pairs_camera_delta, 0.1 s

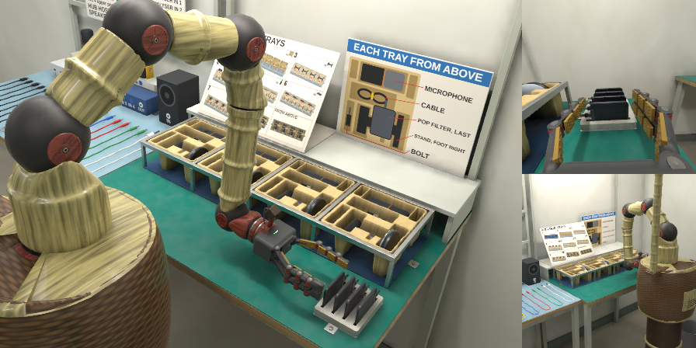R 148 218 1107, 78 44 -45, -61 40 -68, 95. Base. Camera 825, 4 -85 -52

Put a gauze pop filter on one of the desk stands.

position x=-1 y=+16 z=+10 rotation rx=+0.1 ry=-0.2 rz=+0.0 grip=-19 | base forward=+0 left=+0 turn_left=+0.0
